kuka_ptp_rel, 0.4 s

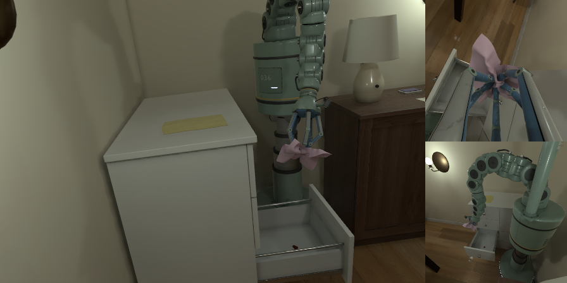R joints -49 25 2 28 29 -13 89, 470 319 482, 57 14 -81, 30 -95 4, 5, tips 0 -8 189, 9 -3 189, 5 7 189, -6 8 189, -9 -3 189. Torso joints 283. Camera 1360 754 910, -68 -65 -35, -65 75 -12

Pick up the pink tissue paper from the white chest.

PTP_REL {A1 2.52, A2 4.00, A3 3.22, A4 -2.69, A5 -15.43, A6 2.51, A7 11.71}
GRIP(12.9)
SET_index({index_x -0.1, index_y 1.1, index_z 0.2})
SET_little({little_x 1.1, little_y 1.0, little_z 0.5})
